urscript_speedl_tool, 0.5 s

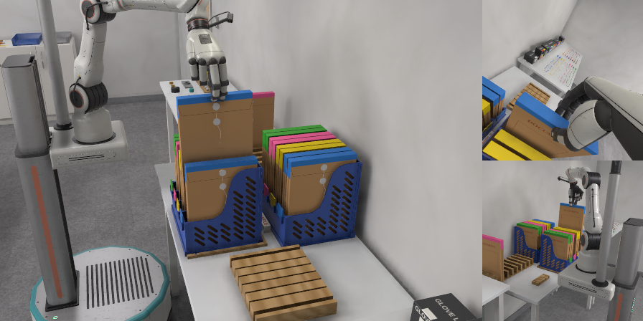R -77 416 1386, 4 100 1, 30 0 -96, 25, tips 22 42 177, 34 88 178, 9 88 178, -15 61 80, -31 59 73. Base. Camera 958, 0 42 91, 100 0 0

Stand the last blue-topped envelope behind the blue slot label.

speedl(in_tool([0.004, 0.000, 0.146, 0.01, -0.01, 0.00]), a=5)
rq_move(237)
set_thumb([0.000, 0.000, 0.000])
set_index([0.000, 0.000, 0.000])
set_middle([0.000, 0.000, 0.000])
set_ring([0.000, 0.000, 0.000])
set_little([0.000, 0.000, 0.000])
set_base([0.000, 0.000, 0.000])
